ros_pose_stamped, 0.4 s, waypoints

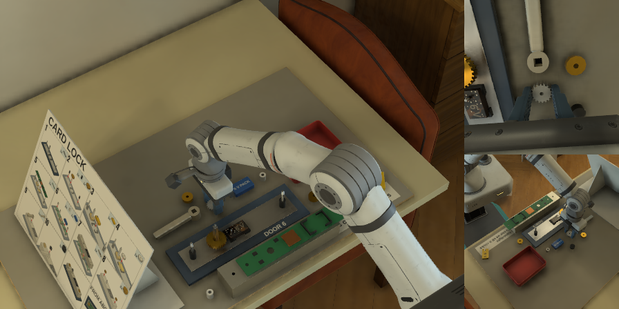R 639 227 812, 0 0 -100, 99 12 0, 30. Camera -289 591 2261, 56 -25 -79, -45 -89 -3
pose: {position: {x: 0.6387, y: 0.2272, z: 0.8117}, orientation: {x: 0.665, y: 0.747, z: -0.002, w: 0.001}}
gripper: {position: 0.0301}

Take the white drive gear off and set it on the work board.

pose: {position: {x: 0.6388, y: 0.2273, z: 0.8114}, orientation: {x: 0.665, y: 0.747, z: -0.003, w: 0.000}}
gripper: {position: 0.0481}
